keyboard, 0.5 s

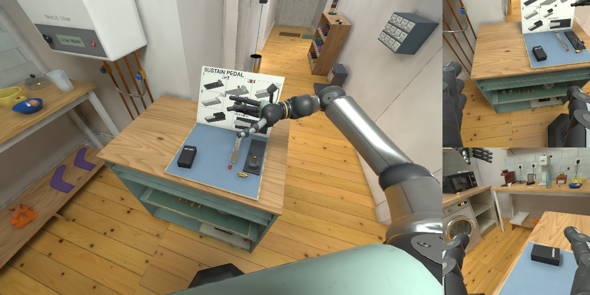R 49 342 427, -98 10 -19, -19 4 98, 123, tips 0 -71 145, 23 102 129, 0 69 147, -23 102 129. L -479 232 135, 36 50 79, 88 9 -46, 126, tips 0 76 145, 23 -74 147, 0 -74 147, -23 -74 147. Head -11 48. Camera 629, 0 75 67, 100 0 0

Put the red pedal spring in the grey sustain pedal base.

R> d9 f36 w10 i3 q6 l7 x33 thumb 0 10 0 middle 0 -17 -1
